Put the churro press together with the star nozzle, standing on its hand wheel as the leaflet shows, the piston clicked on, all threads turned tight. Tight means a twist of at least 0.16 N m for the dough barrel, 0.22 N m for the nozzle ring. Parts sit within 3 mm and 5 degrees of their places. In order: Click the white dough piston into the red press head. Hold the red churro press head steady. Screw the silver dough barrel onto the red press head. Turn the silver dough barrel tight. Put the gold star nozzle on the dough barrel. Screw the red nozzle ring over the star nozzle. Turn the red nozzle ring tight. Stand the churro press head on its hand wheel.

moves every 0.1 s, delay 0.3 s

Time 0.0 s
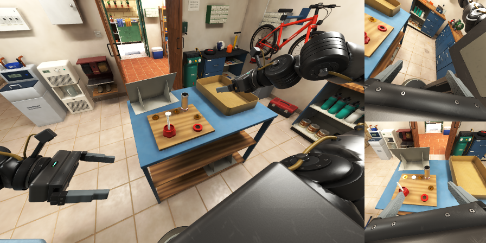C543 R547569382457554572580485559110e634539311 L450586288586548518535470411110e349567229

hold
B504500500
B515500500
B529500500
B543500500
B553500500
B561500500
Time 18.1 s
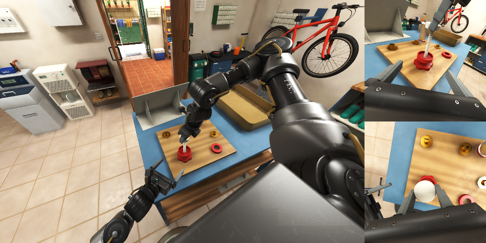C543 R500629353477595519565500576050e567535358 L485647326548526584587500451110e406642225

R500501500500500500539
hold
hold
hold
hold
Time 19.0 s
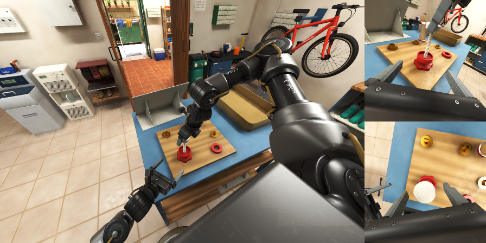C543 R501629353477595519565500576088e568536358 L485647326548526584587500451110e406642225

R510469526499499498500 L526514542
R517478539497499496500 L528516546
R521492549496499495500 L529517548
R521501553495499494500 L527516546501500500500
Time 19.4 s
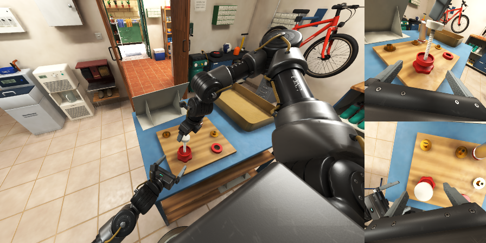C543 R502622356477595520565500576088e570531357 L490649334548526584587500451110e410642230

R521506553496498494500 L522513537
R521506552496498494500e495502502 L515509526
R521506551496498494500e489503504 L507505513
R521505551497498494500e483509507
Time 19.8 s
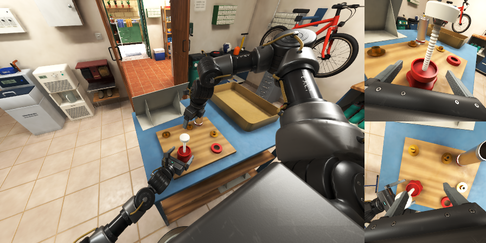C543 R509619375484598513563500577088e576530355 L500656352548525584587500451110e423640244

R521505552497498494500e478512508
R521506551496498495500e469511509 L500500500
R520507551496498495500e458509509
R520506550496499494500e448513508
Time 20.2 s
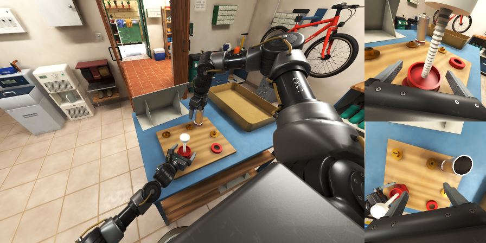C543 R518621395491599507561500579088e573532357 L503658357548525584587500451110e429638250

R516505542498499495500e447519507
R511503531499499496500e452522504
R506501516e471517502
Re486508501
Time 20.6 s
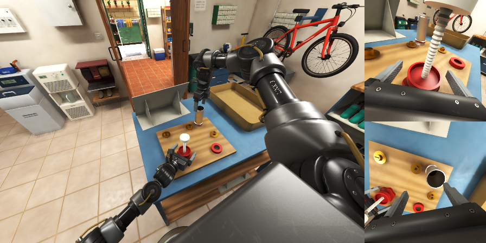C543 R526624415497600501559501581088e557536360 L503658357548525584587500451110e429637250

hold
hold
R500500500500500500500
hold
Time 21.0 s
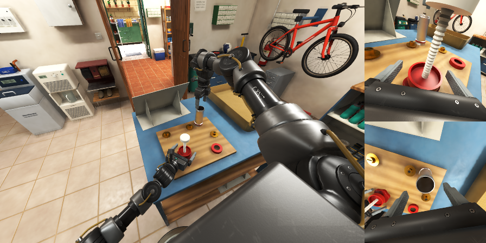C543 R528624421500600500558500581088e545543361 L503658357548525584587500451110e429638250

hold
hold
R500516500500500500490 L500500500500500500460
R499532500 L500500500500500500460
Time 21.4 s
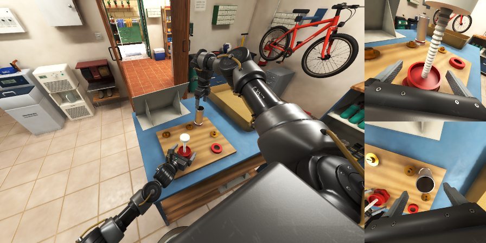C543 R528624421500600500558500581088e545543361 L503658357548525584587500451110e429638250

R499544501 L500500500500500500460
R499542501 L500500500500500500460
R500533500e495528500 L500500500500500500460
R500522499e496521500 L500500499500500500460
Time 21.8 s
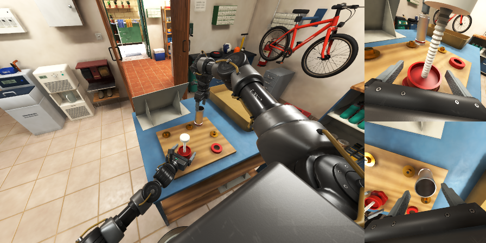C543 R528632421500600500558500581078e544547362 L503658357548525584587500451098e429638250

R500515500e496514499 L500499499500500500490
R500512500 L500499500500500500490
R500508500 L500499500500500500490
hold
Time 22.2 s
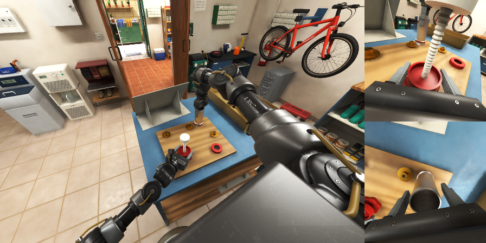C543 R528644421500600500558500581078e542557362 L503658357548525584587500451073e429638250

hold
hold
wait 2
R500499500500500500460
R500499500500500500460
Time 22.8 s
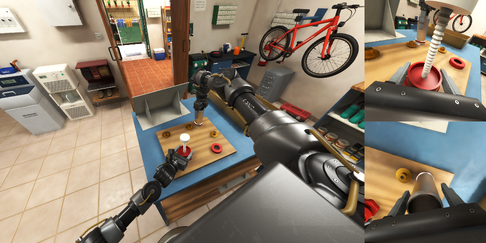C543 R528647421500600500558500581078e542560362 L503658357548526584587500451073e429637250

R500500499500500500460
R500500499500500500460
R500500499500500500460
R500500500500500500490 L500500500
R500497499500500500490
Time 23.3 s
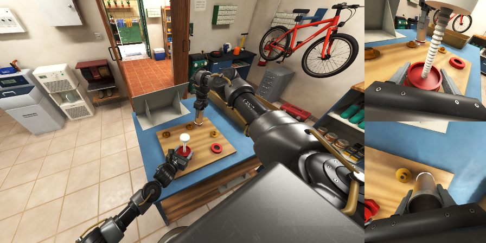C543 R528647421500600500558500581058e542560362 L503658357548526584587500451073e429638250

R498483495500499500490
R495467489500495500500
R489458479500480500500
R485459469500465500500
R482464463500455500500
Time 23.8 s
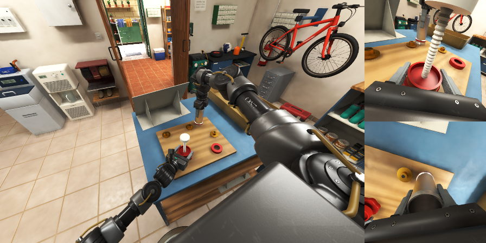C543 R527643420500600500558500582058e543558361 L504658357548525584587500451073e429637250

R481467460499453500500
R480469460499453500500
R480469460499453500500
R480469460499453500500
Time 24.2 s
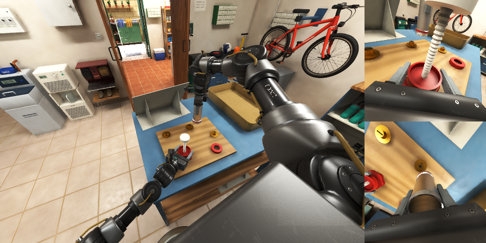C543 R522629409500600501514499599058e555542361 L503658357548525584587500451073e429637250

R480469460499453500500e501469490
R480469460499454500500e499469489
R480470460499454499500e497470489
R480470460499453499500e495472489
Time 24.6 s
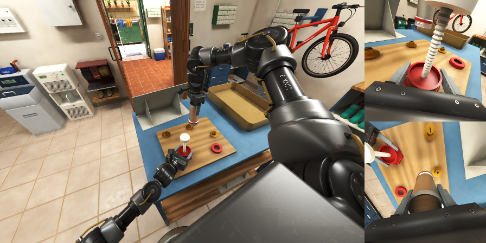C543 R514617393500600501453499588058e561529358 L503658357548525584587500451073e429637250

R480470461499454500500e494472488
R483474466499461500500
R487479474499469500500
R493488485499482500500
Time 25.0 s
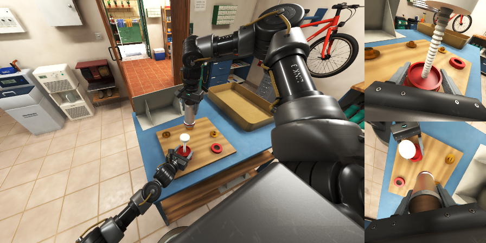C543 R507605378500600500410500543058e560518354 L503658357548525584587500451073e429637250

hold
R499499499500499500500
hold
hold
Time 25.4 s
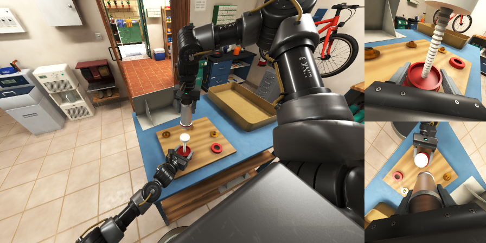C543 R502598369500600500400500509058e559510350 L504658357548525584587500451073e429637250

hold
hold
hold
hold
R498499483
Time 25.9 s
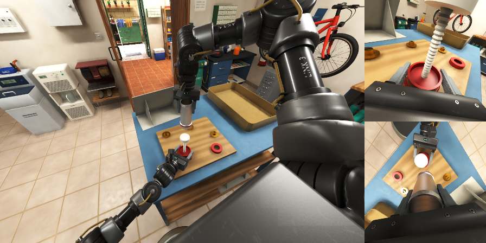C543 R502598369500600500400500509058e558510350 L503658357548525584587500451073e429637250

R497499466
R496500457
R497502460
R498508474
R499512489
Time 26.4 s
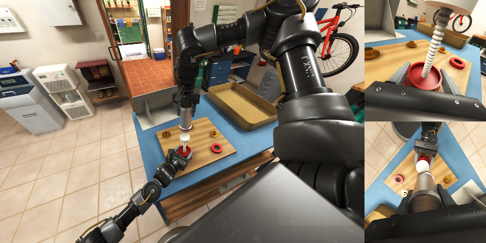C543 R501599361500600500400500509058e559510349 L503658357548525584587500451073e429637250

R499513498
R500512500
R500516499
R500522499
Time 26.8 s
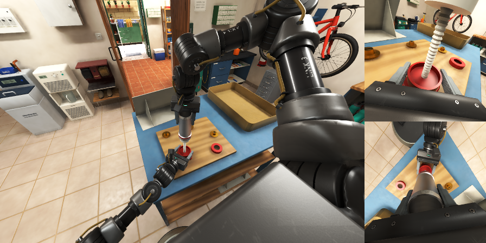C543 R501602353500600500400500509058e559510350 L503658357548525584587500451073e429638250

R500533499e493518509
R500541500e491523511
R501545500e490527512
R501543500e491528511
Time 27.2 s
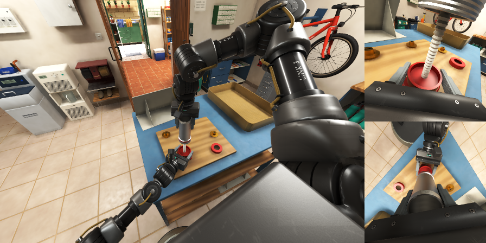C543 R501609353500600500400500509058e557515352 L503658357548525584587500451073e429638250

R500534499
R500523499
R499511500
hold
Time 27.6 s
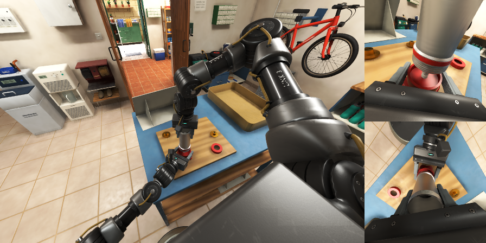C543 R501627353500600500400500509058e554525357 L503658357548525584587500451073e429637250

R500499500
hold
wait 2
R500501500
R500503500
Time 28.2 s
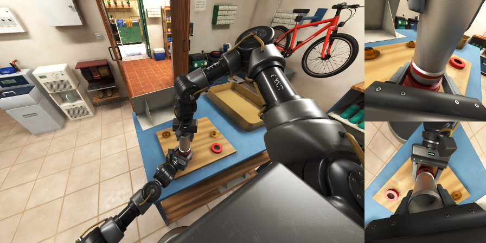C543 R501631353500600500400500509058e552529358 L503658357548525584587500451073e429637250

R500504500
R500504500
R500504500
R500504499
R500504500
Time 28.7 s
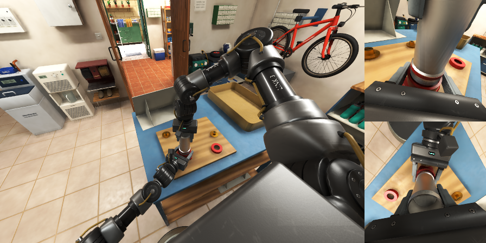C543 R501633353500600500400500509058e552530358 L503658357548525584587500451073e429637250

R500505500500504500500
R500505500499523501500
R500505500500545501500
R500502500500559500500e503506502
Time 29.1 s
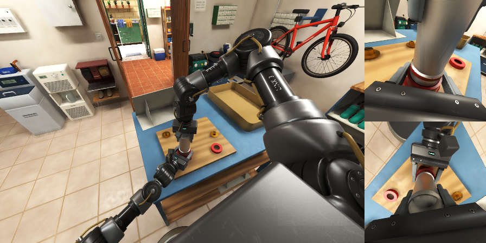C543 R501633353500600500400500509058e551531359 L503658358548525584587500451073e429637251

R500502500500563500500
R500502500500563500500
R500502500500563500500e501505501
R500502500500564500500
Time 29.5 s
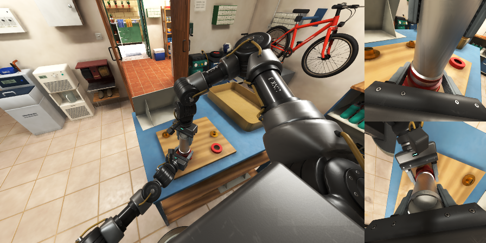C543 R501634353500600500422500563058e552533359 L503658357548525584587500451073e429638250

R500502500500564500500
R500502500500563500500
R500502501500563500500e501505501
R500502501500563500500
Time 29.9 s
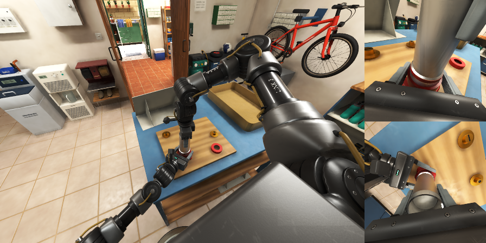C543 R501634353500600500497500600058e553535360 L503658357548525584587500451073e429637250

R499502500500563500500
R499502500500562500500
R500502501500563500500
R500502501500563500500e502505501
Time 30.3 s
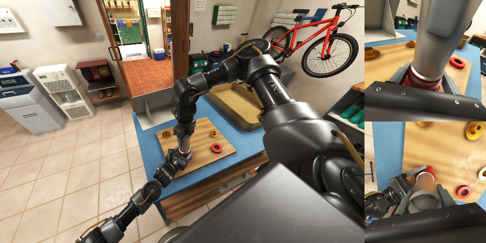C543 R501634353500600500573500569058e554537360 L503658357548525584587500451073e429637250

R500502501500563500500
R500502501500563500500
R500502501500563500500
R500502501500563500500e499505500
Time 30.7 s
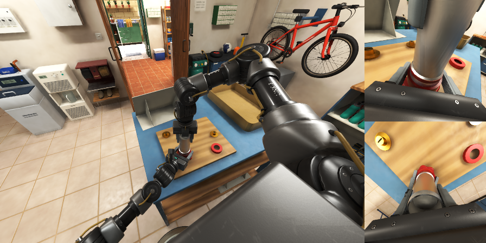C543 R501635353500600500600500492058e555540361 L503658357548526584587500451073e429637250

R500502501500563500500
R500502500500563500500e500500500
R500502501500563500500e496496499
R500502501500563500500
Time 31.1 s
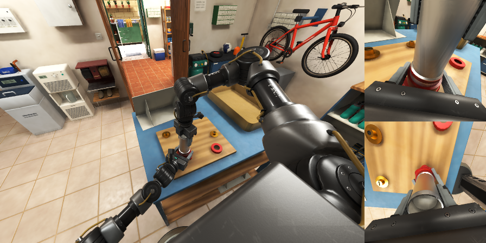C543 R501635353500600500560500420058e556542361 L503658357548526584587500451073e429637250

R500502501500563500500e499502500
R500502501500563500500
R500502500500560500500
R500502500500540500500
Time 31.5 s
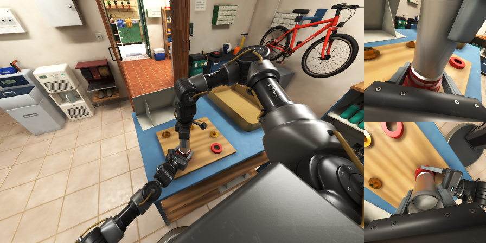C543 R501635353500600500480500402058e556541361 L503658358548526584587500451073e429637250

R500502501500518500500
hold
hold
R500502500500498500513
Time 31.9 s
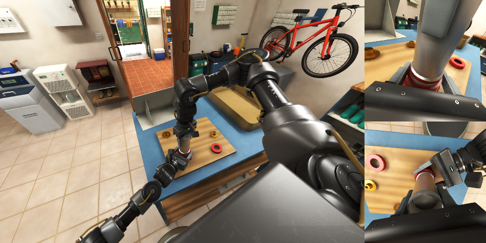C543 R501635353500600500424500435058e556543361 L503658357548526584587500451073e429637250

R500502500500491500500
R500501500500473500500e497496499
R500499500500453500500
R500498500500442500500
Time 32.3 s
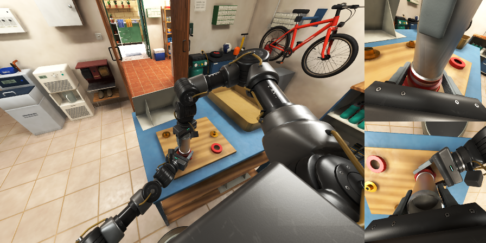C543 R501635353500600500425500434069e556543361 L503658357548525584587500451073e429637250

R500499499500439500500e498493499
R499499500500439500500
R499498500500438500500
R499498500500439500500
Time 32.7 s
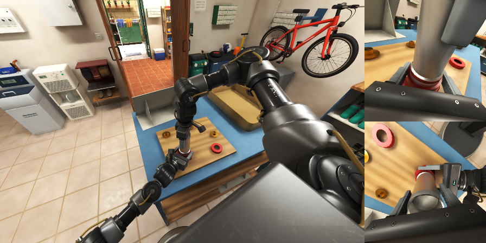C543 R501635353500600500476500403071e556542361 L503658357548525584587500451073e429637250

R500499499500439500500e498493499
R500500499500438500500
R500500500500439500500
R500500500500439500500e499494499
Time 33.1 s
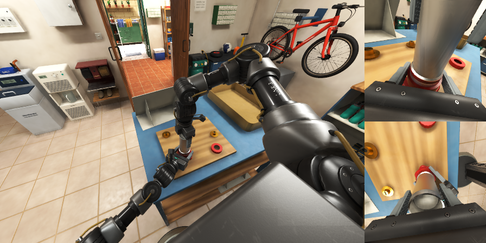C543 R501635353500600500556500417071e555539361 L503658357548525584587500451073e429637250

R500500500500439500500
R500500500500439500500
R500500500500439500500e498494499
R500500500500439501500
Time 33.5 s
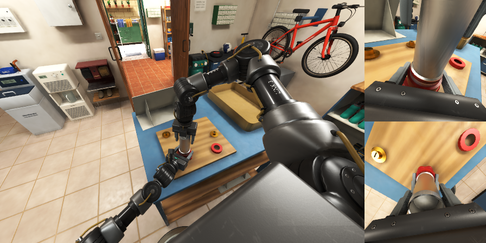C543 R501635353500600500599500486071e554537360 L503657357548525584587500451073e429637250

R500499499500439501500
R500500499500439500500e498493499
R500500500500438500500
R499500500500439500500
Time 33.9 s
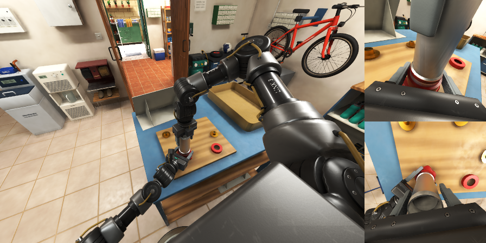C543 R501635353500600500577500563071e553535360 L503658357548525584587500451073e429637250

R500499500500439500500
R500499500500439500500e503504501
R500500500500442500500
R500500500500462500500
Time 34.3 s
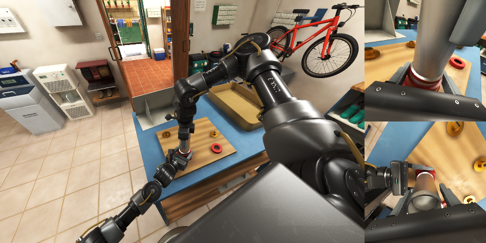C543 R501635353500600500505500600071e552533359 L503658357548525584587500451073e429637250

R500500500500484500500
hold
R500500499500500500500
hold
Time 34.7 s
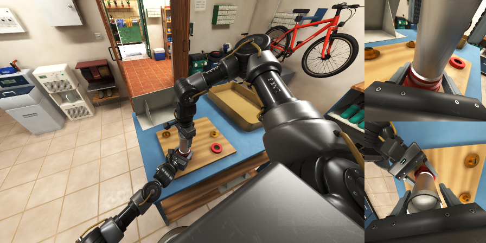C543 R501635353500600500444500583071e552534359 L503658357548525584587500451073e429638250

R500499500500502500484
R500500500500504500500
R500500500500517500500
R500500500500537500500
R500500500500554500496e502504501
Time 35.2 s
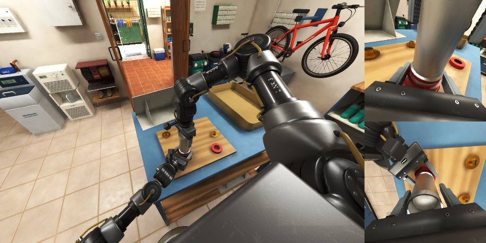C543 R501635353500600500445500583068e553534359 L503658357548525584587500451073e429637250

R500500500500560500500
R500500500500561500500
R500500500500562500500e502506501
R499500500500561500500
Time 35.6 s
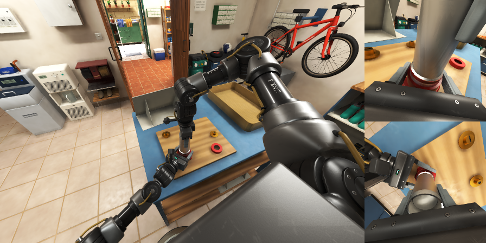C543 R501635353500600500494500600057e553535360 L503658357548526584587500451073e429638250

R499500500500561500500
R500500500500561500500e500504500
R500500500500561500500
R500500500500561500500
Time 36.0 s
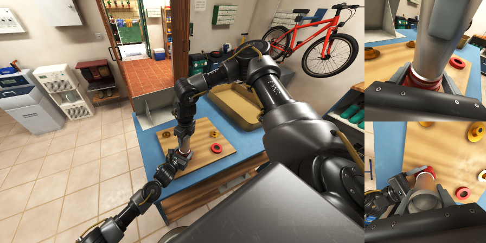C543 R501635353500600500570500572057e554537360 L503658357548526584587500451073e429637250

R500500500500561500500
R500500500500561500500e500504500
R500500500500561500500
R500500500500561500500
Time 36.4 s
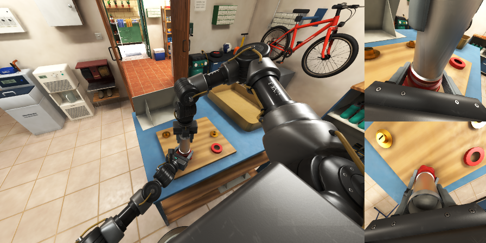C543 R501635353500600500600500497057e555539361 L503658357548526584587500451073e429637250

R500500500500561500500
R500500500500561500500e501505501
R500500500500562500500e499499500
R500500500500561500500e498492499
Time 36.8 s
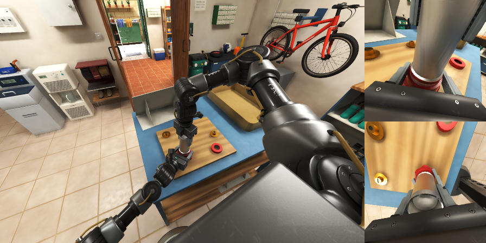C543 R501635353500600500565500424057e556541361 L504657357548526584587500451073e429637250

R500500500500561500500
R500500500500561500500e500501500
R500500500500561500500
R500500500500549500500
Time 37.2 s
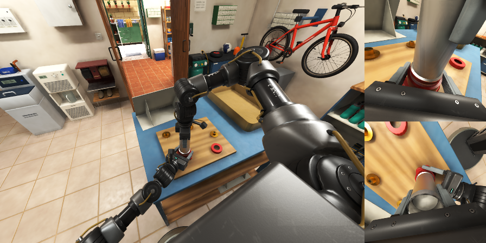C543 R501635353500600500488500401057e556542361 L503658357548526584587500451073e429637250

R500500500500527500500
hold
hold
hold
